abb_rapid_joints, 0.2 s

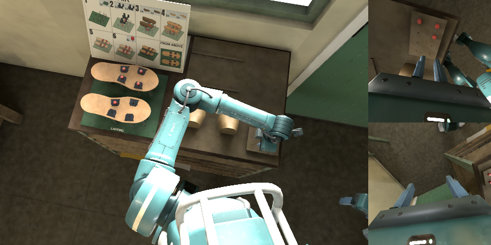R joints 60 86 -52 127 -87 98 -139, 327 -362 1038, 0 -1 -100, 0 100 -1, 80. L joints 83 13 -92 96 -97 88 11, 409 -13 952, 0 2 -100, -95 -31 -1, 22. Torso joints 439. Base. Camera 97 150 1951, 23 12 -97, 48 -88 0
T_ROB_R: MoveAbsJ [60.3,86.0,-52.4,127.0,-87.3,98.0,-139.4], vmax, fine, tool0;
T_ROB_R: g_MoveTo 80.5;
T_ROB_L: MoveAbsJ [83.4,13.0,-92.1,95.9,-96.9,88.0,11.2], vmax, fine, tool0;
T_ROB_L: g_MoveTo 22.4;
Set_torso [438.5];
Set_base [0.0,0.0,0.0];

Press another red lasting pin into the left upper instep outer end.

T_ROB_R: MoveAbsJ [60.3,86.1,-52.4,127.0,-87.3,97.9,-139.5], vmax, fine, tool0;
T_ROB_L: MoveAbsJ [80.2,7.2,-94.3,88.5,-100.0,84.9,9.9], vmax, fine, tool0;
Set_base [0.0,0.1,0.0];
